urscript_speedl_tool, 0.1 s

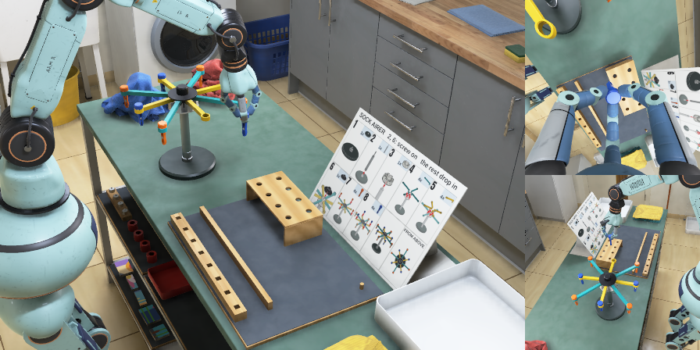R -47 870 1558, 11 98 17, 91 -4 -40, 18, tips 0 -16 146, 16 9 146, -15 9 146. Base. Camera 1158, 0 56 83, 100 0 0

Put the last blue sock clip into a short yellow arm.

speedl(in_tool([0.098, -0.234, -0.075, 0.03, 0.01, -0.37]), a=5)
rq_move(248)
set_thumb([0.000, 0.000, 0.000])
set_index([0.000, 0.000, 0.000])
set_middle([0.000, 0.000, 0.000])
set_base([0.000, 0.000, 0.00])
